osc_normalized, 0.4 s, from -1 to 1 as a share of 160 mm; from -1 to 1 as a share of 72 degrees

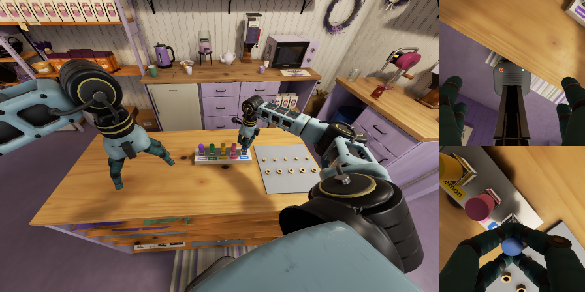R 471 -427 104, 1 0 -100, 32 -95 0, 0, tips 19 -2 130, 19 5 130, -19 4 130, -19 -3 130. L 409 8 313, 0 0 -100, 0 -100 0, 112, tips 19 66 131, 19 -66 131, -19 -66 131, -19 66 131. Head -33 47. Camera 112 -36 637, 57 -37 -73, -54 -84 0

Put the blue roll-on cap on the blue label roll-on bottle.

[0.000, -0.002, -0.008, 0.003, 0.000, -0.661, 1.00, 0.000, 0.000, 0.000, 0.000, 0.000, 0.000, 0.000, 0.000, 0.000, 0.000, 0.000, 0.000, 0.000, 0.000, 0.000, 0.000, 0.000, 0.000, -1.00, 0.000, 0.000, 0.000, 0.000, 0.000, 0.000, 0.000, 0.000, 0.000, 0.000, 0.000, 0.000, 0.000, 0.000]
